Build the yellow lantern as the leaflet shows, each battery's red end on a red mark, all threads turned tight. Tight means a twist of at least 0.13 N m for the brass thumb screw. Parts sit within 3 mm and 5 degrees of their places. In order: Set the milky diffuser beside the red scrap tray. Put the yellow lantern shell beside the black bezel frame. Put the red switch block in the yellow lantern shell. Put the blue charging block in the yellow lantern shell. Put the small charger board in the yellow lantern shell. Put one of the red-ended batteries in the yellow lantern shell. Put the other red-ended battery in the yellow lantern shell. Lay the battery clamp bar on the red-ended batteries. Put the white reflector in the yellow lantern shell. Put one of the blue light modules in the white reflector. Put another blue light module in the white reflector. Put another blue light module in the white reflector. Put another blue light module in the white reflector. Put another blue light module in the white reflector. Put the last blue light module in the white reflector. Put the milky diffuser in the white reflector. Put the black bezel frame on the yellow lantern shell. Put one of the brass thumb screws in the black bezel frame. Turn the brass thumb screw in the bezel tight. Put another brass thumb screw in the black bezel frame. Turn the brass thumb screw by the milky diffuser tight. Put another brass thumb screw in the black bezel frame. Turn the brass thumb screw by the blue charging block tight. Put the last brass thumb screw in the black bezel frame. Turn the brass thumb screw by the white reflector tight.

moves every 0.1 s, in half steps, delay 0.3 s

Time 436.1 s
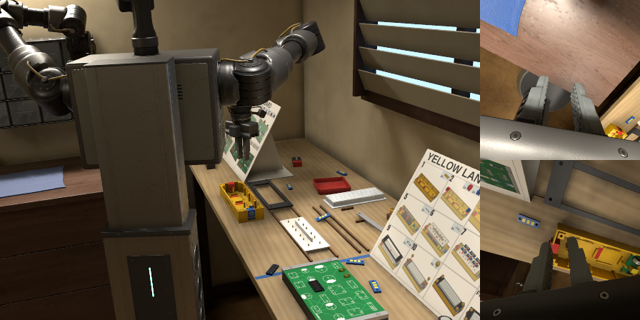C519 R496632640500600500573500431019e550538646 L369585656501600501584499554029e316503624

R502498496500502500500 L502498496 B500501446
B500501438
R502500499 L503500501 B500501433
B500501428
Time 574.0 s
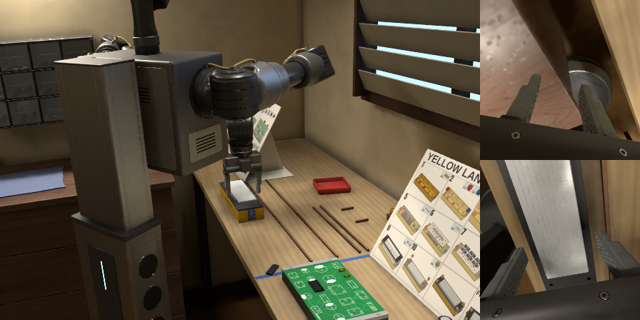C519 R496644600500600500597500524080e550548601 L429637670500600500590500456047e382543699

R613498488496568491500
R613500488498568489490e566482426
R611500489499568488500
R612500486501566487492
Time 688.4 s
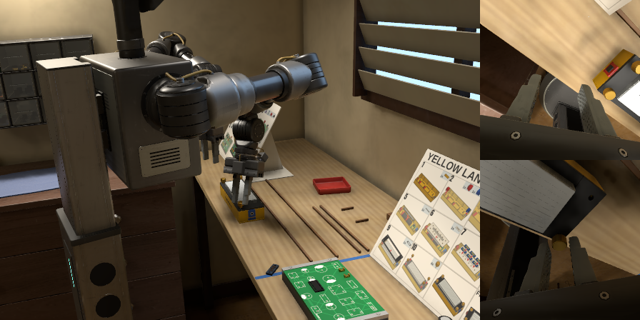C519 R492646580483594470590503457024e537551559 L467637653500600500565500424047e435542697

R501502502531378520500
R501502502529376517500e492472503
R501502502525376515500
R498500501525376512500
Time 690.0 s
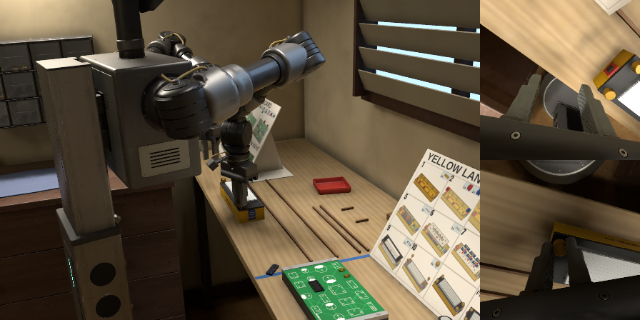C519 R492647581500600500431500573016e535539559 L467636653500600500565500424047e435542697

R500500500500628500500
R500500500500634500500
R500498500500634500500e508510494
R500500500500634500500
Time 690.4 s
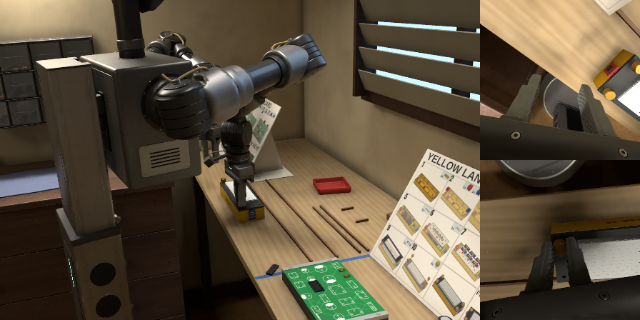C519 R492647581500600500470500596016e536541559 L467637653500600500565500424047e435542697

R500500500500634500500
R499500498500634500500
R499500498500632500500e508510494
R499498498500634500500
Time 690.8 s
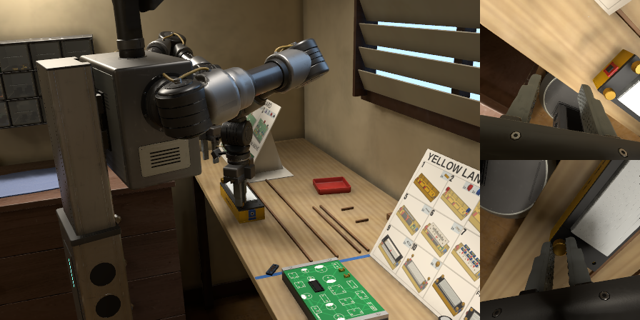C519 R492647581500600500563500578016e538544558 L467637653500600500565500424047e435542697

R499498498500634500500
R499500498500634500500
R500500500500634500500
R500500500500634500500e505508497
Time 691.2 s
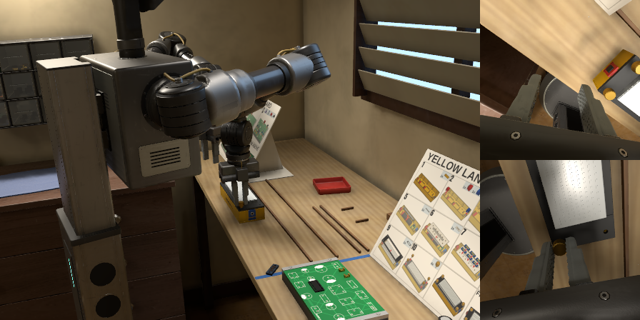C519 R492647581500600500600500504016e539547557 L467637653500600500565500424047e435542697

R500500500500634500500
R499500498500634500500
R499500498500632500500
R500500500501632502500
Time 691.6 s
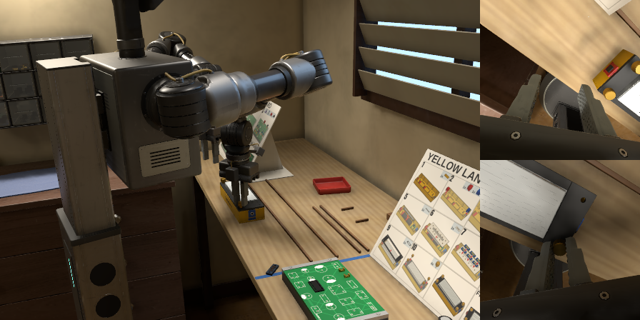C519 R492647581500600500568500426016e540549556 L467637653500600500565500424047e435542697

R500498500501634502500
R500498500500634500500e502498499
R499500498500634500500e493478507
R500500500500632500500
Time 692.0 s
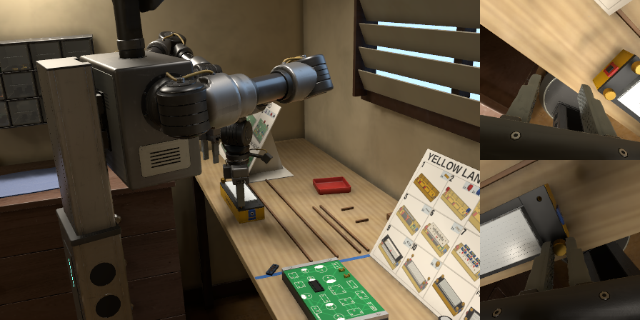C519 R492647581500600500489500401016e541553555 L467637653500600500565500424047e435542697

R500500500500632500500
R500500500500634500500
R500500500500636500500e505512497
R500500500500614500500
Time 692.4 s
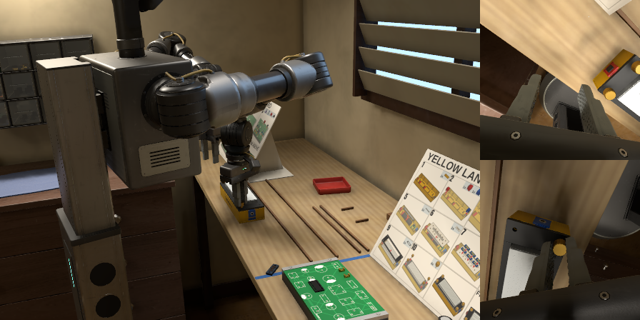C519 R492647581500600500424500435016e540551556 L467637653500600500565500424047e435542697

R500500500500566500500
hold
R500500500500504500500
hold
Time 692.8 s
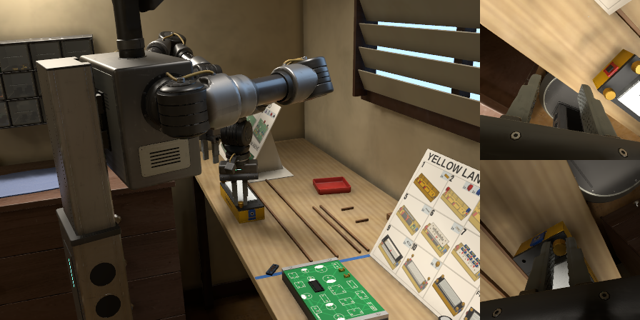C519 R492647581500600500401500511016e541553555 L467637653500600500565500424047e435542697

hold
R500500500500500500510
R500500500500500500508
hold
hold
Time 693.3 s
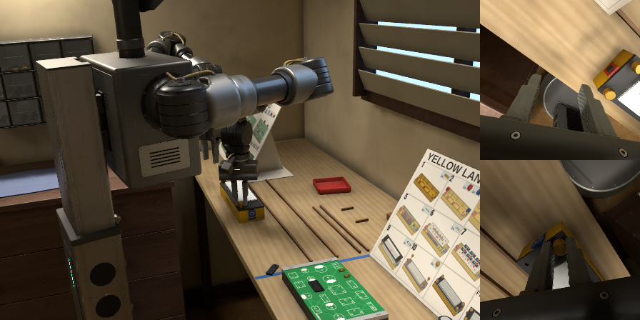C519 R492647581500600500401500513016e541554555 L467636653500600500565500424047e435542697

R499498498500494500500
R499498498500456500500
R500498500500412500500
R500500500500378500500e499484503
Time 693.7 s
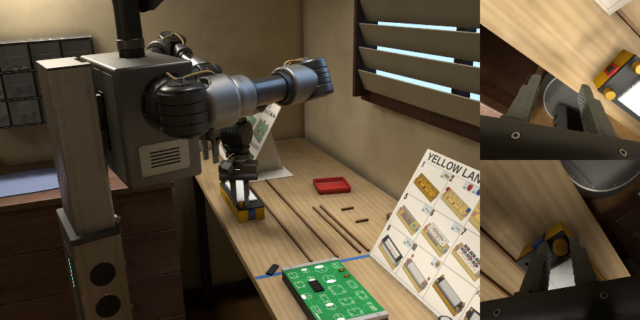C519 R492647581500600500401500513024e541554555 L467637653500600500565500424047e435542697

R500500500500368500500
R500500500500366500500
R500500500500368500500
R500500500500366500500e496480505
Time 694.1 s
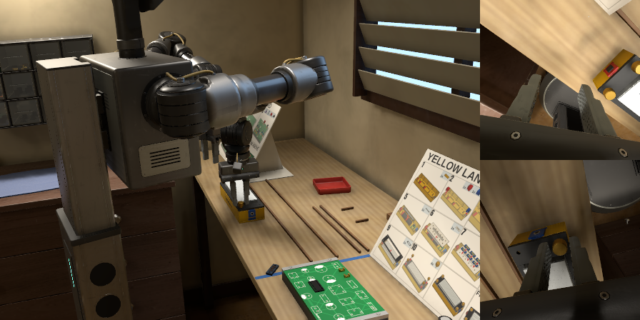C519 R492647581500600500409500458024e540551555 L467636653500600500565500424047e435542697

R500500500500366500500
R500498500502366499500
R499500498500366500500
R500498500500366500500
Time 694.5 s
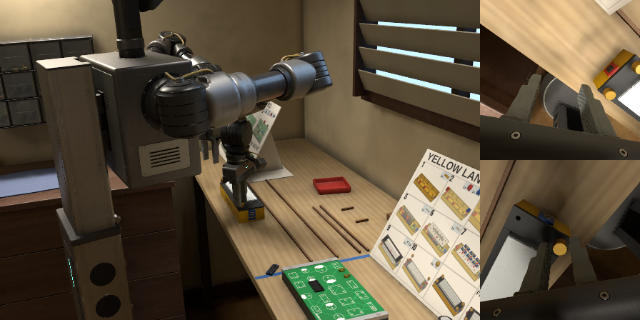C519 R492647581500600500462500407024e540550556 L467637653500600500565500424047e435542697

R500500500500366500500e493484505
R500500500500368500500
R501500497500368500500
R500498500500368500500e495482503
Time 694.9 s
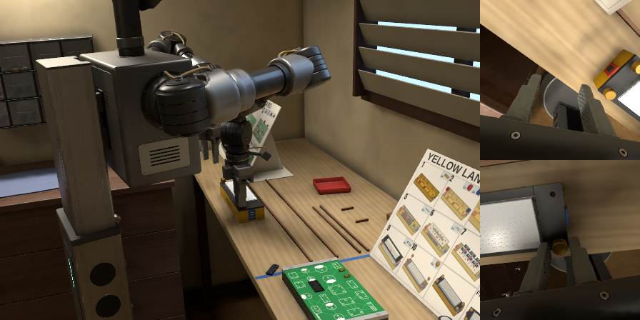C519 R492647581500600500547500412024e539547557 L467637653500600500565500424047e435542697

R500500500500366500500
R500500500500366500500
R500500500500366500500e493484505
R500498500501368502500
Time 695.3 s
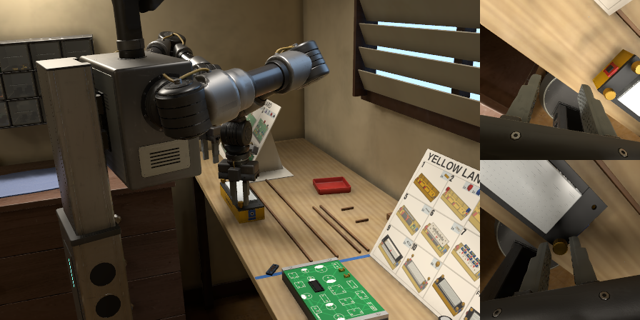C519 R492647581500600500597500477024e537544558 L467636653500600500565500424047e435542697

R500498500500366500500
R499500498500366500500
R499500498500366500500e503506498
R500500500500366500500
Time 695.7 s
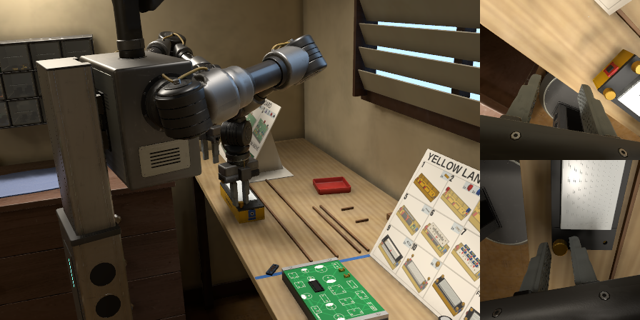C519 R492647581500600500581500559024e536541559 L467637653500600500565500424047e435542697

R500500500500368500500
R500500500500368500500
R500500500500372500476
R500498500500408500500
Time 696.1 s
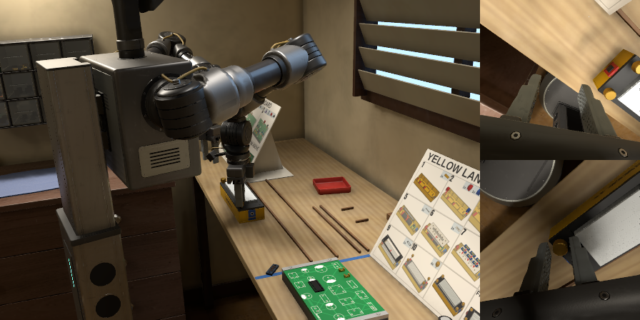C519 R492647581500600500497500600024e536540559 L467637653500600500565500424047e435543697

hold
R500500500500488500500
R500500500500504500500
R500500500500544500500
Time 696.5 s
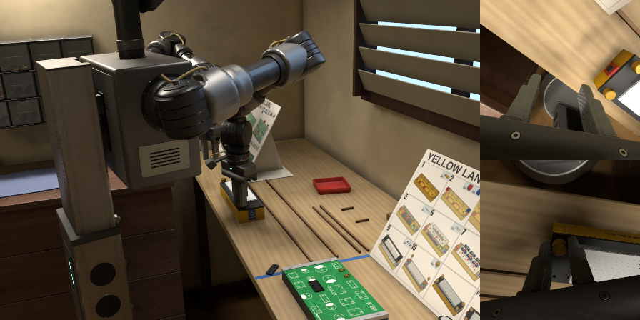C519 R492647581500600500435500576017e535539559 L467637653500600500565500424047e435543697

R500500500500590500500
R500500500500624500500e505510497
R500500500500632500500
R500500500500634500500
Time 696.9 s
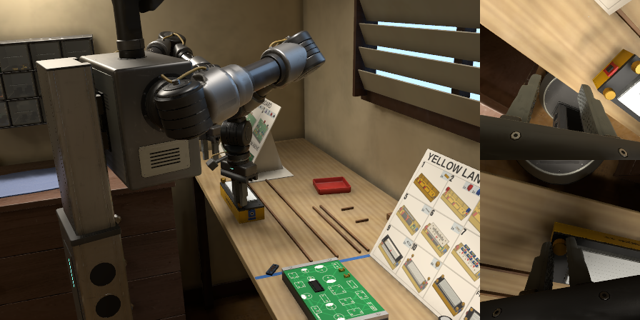C519 R492647581500600500437500578017e535539559 L467636653500600500565500424047e435543697

R500500500500634500500
R500500500500632500500
R500500500500634500500e505512497
R500500500501634502500
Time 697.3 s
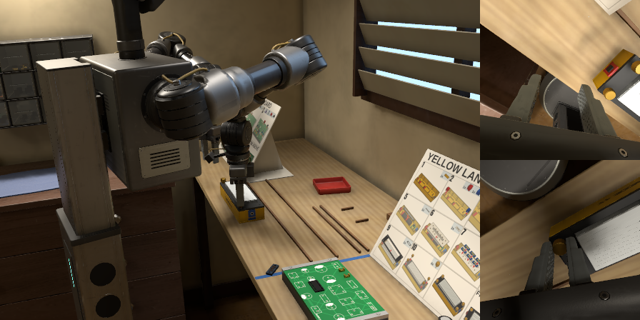C519 R492647581500600500524500597017e537543558 L467636653500600500565500424047e435543697

R500500500501632502500
R500500500500632500500
R500500500500634500500e503512498
R499500498500632500500
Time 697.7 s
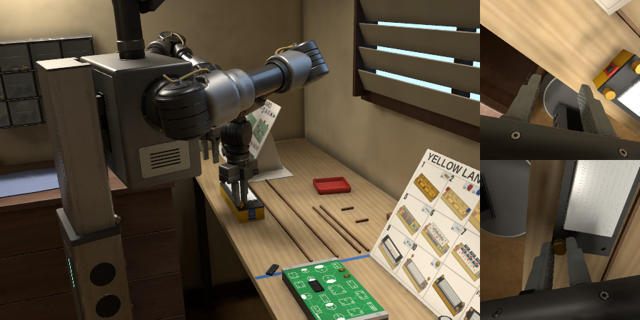C519 R492647581500600500589500545017e538545557 L467637653500600500565500424047e435543697

R499500498500632500500
R499500498500634500500
R500500500500634500500
R500500500501634502500e505514494
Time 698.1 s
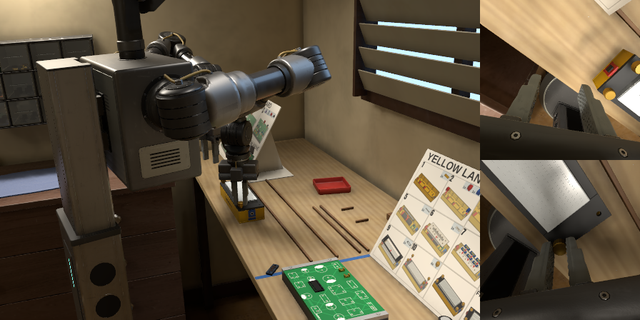C519 R492647581500600500592500462017e539548556 L467637653500600500565500424047e435543697

R500500500501634502500
R500500500501634502500
R500500500498634501500
R500500500500634500500e503500501
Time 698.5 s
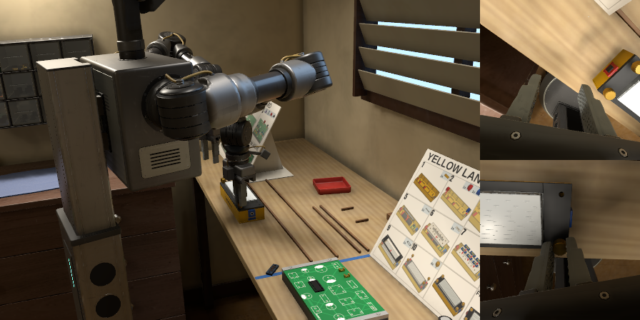C519 R492647581501600500541500409017e540551556 L467637653500600500565500424047e435543697

R500500500500634500500e496482505
R500500500500634500500
R500500500500632500500e502498499
R500500500501634502500
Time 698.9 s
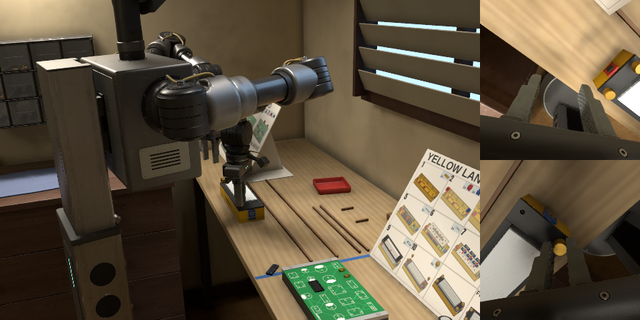C519 R492647581500600500457500410017e541553555 L467636653500600500565500424047e435543697

R500500500501630502500
R500500500500592500500
R500500500500544500500
hold
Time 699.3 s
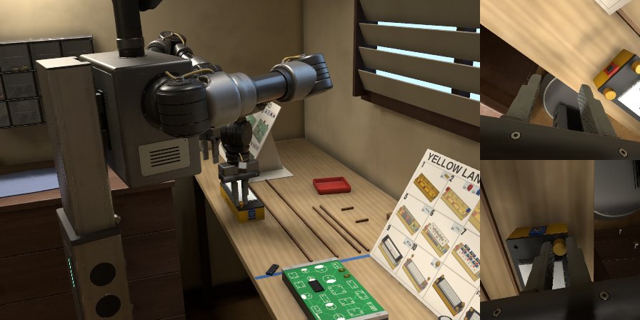C519 R492647581500600500401500483017e541553555 L467637653500600500565500424047e435542697

hold
R500500500500500500510
R500500500500500500507
hold
